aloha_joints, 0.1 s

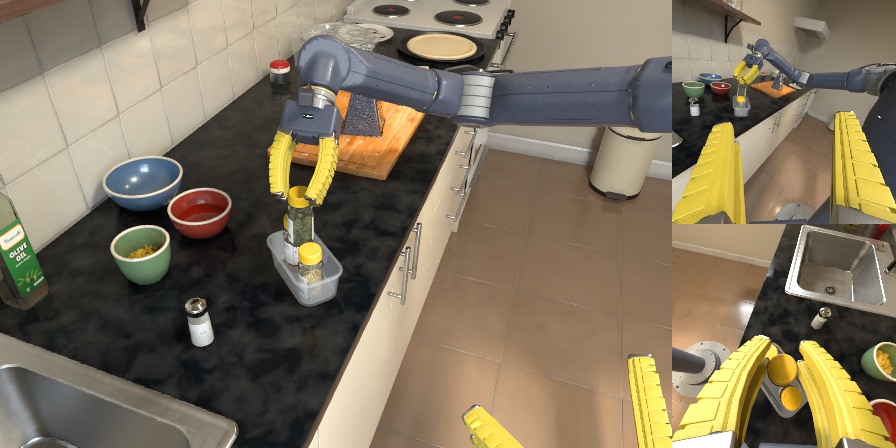R joints 55 50 -36 89 -108 95 -72, 662 -294 191, 24 71 -67, 95 -32 0, 35. L joints 26 49 -13 124 -73 69 -44, 443 162 287, 2 -100 -7, -93 -4 36, 110. Camera 650 438 689, -6 -80 -60, -100 7 0
[0.456, 0.859, -0.228, 2.166, -1.269, 1.206, -0.769, 1.00, 0.960, 0.869, -0.627, 1.560, -1.892, 1.650, -1.259, 0.31]

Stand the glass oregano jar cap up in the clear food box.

[0.456, 0.859, -0.228, 2.166, -1.269, 1.205, -0.769, 1.00, 0.912, 0.865, -0.629, 1.553, -1.888, 1.607, -1.277, 0.22]
